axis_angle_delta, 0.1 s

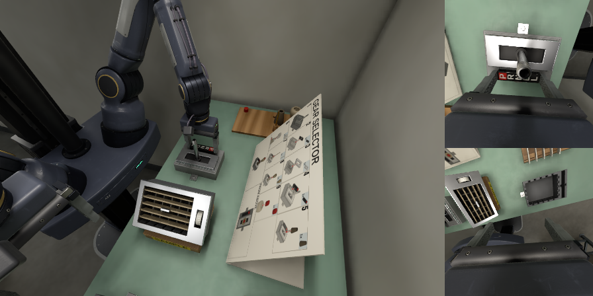R 380 -220 284, 0 0 -100, 0 -100 0, 110. L 347 205 64, 2 -4 -100, -99 -16 -1, 89. Base. Camera 632 -181 592, -31 58 -75, 89 45 -2

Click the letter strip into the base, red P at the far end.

right position: 0.0 0.0 0.0
left position: -0.2 0.2 -0.7; rotation: 0.81 0.53 0.23 1.4; gripper: 7.9
base: 0.0 0.0 0.0
